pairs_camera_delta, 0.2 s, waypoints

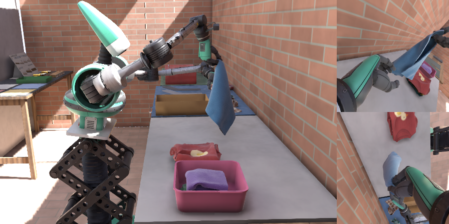R 245 -246 1601, 71 33 62, -36 93 -9, 0, tips 18 42 125, 22 54 127, 5 48 126, -13 47 122, -28 49 110. L 242 -131 1767, -35 66 -66, -92 -10 39, 32, tips 15 -23 124, 21 -70 125, 4 -71 125, -12 -71 121, -28 -73 109. Base. Camera 600, -2 -96 -27

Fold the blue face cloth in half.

R: position x=+0 y=+0 z=+0 rotation rx=-0.1 ry=+0.0 rz=+0.0 thumb thumb_x=+2 thumb_y=+39 thumb_z=-23 index index_x=-4 index_y=-26 index_z=-13 middle middle_x=+1 middle_y=-11 middle_z=-7 ring ring_x=+0 ring_y=+1 ring_z=+0 little little_x=+0 little_y=+0 little_z=+0 | L: position x=+8 y=+10 z=-20 rotation rx=-1.9 ry=+3.8 rz=+1.5 grip=+1 thumb thumb_x=+0 thumb_y=+0 thumb_z=+0 index index_x=+0 index_y=+0 index_z=+0 middle middle_x=+0 middle_y=+0 middle_z=-1 ring ring_x=+0 ring_y=+1 ring_z=+0 little little_x=+0 little_y=+0 little_z=+0 | base forward=+0 left=+0 turn_left=+0.0
